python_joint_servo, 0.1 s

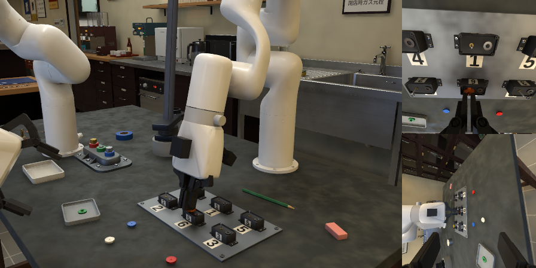R joints -17 48 40 87 31 66 -39, 593 -31 147, -32 78 -53, 43 -38 -82, 89. L joints 22 0 4 157 17 9 154, 415 169 56, 21 -15 -97, 59 81 0, 5. Camera 1095 346 390, -94 -21 -28, -21 98 -1
right.servo_j([-0.298, 0.841, 0.695, 1.514, 0.548, 1.153, -0.681])
right.gripper.move(0.089)
left.servo_j([0.388, -0.006, 0.064, 2.743, 0.292, 0.156, 2.680])
left.gripper.move(0.005)

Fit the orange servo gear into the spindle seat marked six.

left.servo_j([0.389, 0.006, 0.065, 2.742, 0.300, 0.146, 2.673])
left.gripper.move(0.000)
